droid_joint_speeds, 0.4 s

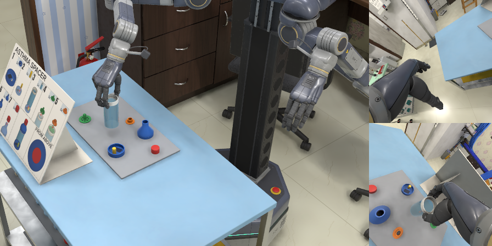R joints 48 86 -88 94 61 -65 45, 575 -193 151, 0 0 -100, 100 10 0, 43, tips 15 17 124, 24 75 125, 7 75 125, -10 42 57, -21 40 52. L joints 87 75 -49 112 79 -98 14, 394 393 275, 0 0 -100, -100 0 0, 96, tips 15 12 123, 21 -106 124, 4 -106 125, -13 -107 122, -28 -104 102. Torso joints 547. Base. Camera 1625 888 1251, -63 -46 -62, -61 79 4

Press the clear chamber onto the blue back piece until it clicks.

[-0.66, -0.01, 0.05, -0.61, -0.06, -0.02, 0.04, 0.71, 0.000, 0.000, 0.000, 0.000, 0.000, 0.000, 0.000, 0.000, 0.000, -0.001, 0.003, -0.002, -0.001, 0.002, -0.002, 0.01, -0.02, -0.01, 0.02, -0.01, 0.01, -0.01, 0.00, 0.000, 0.000, 0.000, 0.000, 0.000, 0.000, 0.000, 0.000, 0.000, 0.000, 0.000, 0.000, 0.000, 0.000, 0.000, 0.008, 0.000, 0.000, 0.000]
